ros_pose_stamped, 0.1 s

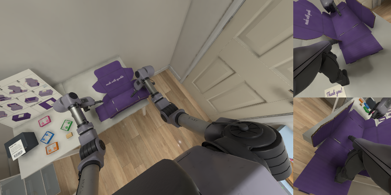R 514 -162 794, -1 -18 -98, 2 98 -18, 63, tips 17 17 108, 31 150 87, 5 40 64, -11 38 59, -27 36 54. L 567 248 827, -2 21 -98, -17 96 21, 59, tips 16 -17 108, 30 -143 97, 5 -40 64, -11 -37 58, -27 -36 54. Base. Camera 205 -27 1583, 27 -16 -95, -52 -86 0
right_pose: {position: {x: 0.5137, y: -0.1624, z: 0.7942}, orientation: {x: -0.011, y: -0.996, z: 0.089, w: 0.002}}
right_gripper: {position: 0.0633}
right_thumb: {thumb_x: 0.0171, thumb_y: 0.0170, thumb_z: 0.1078}
right_index: {index_x: 0.0312, index_y: 0.1501, index_z: 0.0874}
right_middle: {middle_x: 0.0050, middle_y: 0.0403, middle_z: 0.0639}
right_ring: {ring_x: -0.0112, ring_y: 0.0377, ring_z: 0.0588}
right_little: {little_x: -0.0268, little_y: 0.0362, little_z: 0.0545}
left_pose: {position: {x: 0.5672, y: 0.2475, z: 0.8269}, orientation: {x: 0.084, y: -0.991, z: -0.105, w: 0.003}}
left_gripper: {position: 0.0593}
left_thumb: {thumb_x: 0.0160, thumb_y: -0.0172, thumb_z: 0.1080}
left_index: {index_x: 0.0302, index_y: -0.1428, index_z: 0.0972}
left_middle: {middle_x: 0.0050, middle_y: -0.0400, middle_z: 0.0643}
left_ring: {ring_x: -0.0112, ring_y: -0.0375, ring_z: 0.0585}
left_little: {little_x: -0.0269, little_y: -0.0364, little_z: 0.0542}
base: {forward: 0.0000, left: 0.0000, turn_left: 0.000}

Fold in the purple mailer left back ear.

right_pose: {position: {x: 0.5098, y: -0.1637, z: 0.7813}, orientation: {x: -0.019, y: -0.993, z: 0.113, w: 0.003}}
right_gripper: {position: 0.0478}
right_thumb: {thumb_x: 0.0149, thumb_y: 0.0179, thumb_z: 0.1081}
right_index: {index_x: 0.0302, index_y: 0.1378, index_z: 0.1025}
right_middle: {middle_x: 0.0050, middle_y: 0.0403, middle_z: 0.0640}
right_ring: {ring_x: -0.0113, ring_y: 0.0382, ring_z: 0.0595}
right_little: {little_x: -0.0269, little_y: 0.0362, little_z: 0.0544}
left_pose: {position: {x: 0.5274, y: 0.2165, z: 0.8371}, orientation: {x: 0.129, y: -0.986, z: -0.104, w: 0.015}}
left_thumb: {thumb_x: 0.0159, thumb_y: -0.0171, thumb_z: 0.1080}
left_index: {index_x: 0.0299, index_y: -0.1432, index_z: 0.0968}
left_ring: {ring_x: -0.0113, ring_y: -0.0380, ring_z: 0.0592}
left_little: {little_x: -0.0270, little_y: -0.0367, little_z: 0.0545}
base: {forward: 0.0000, left: -0.0001, turn_left: 0.000}
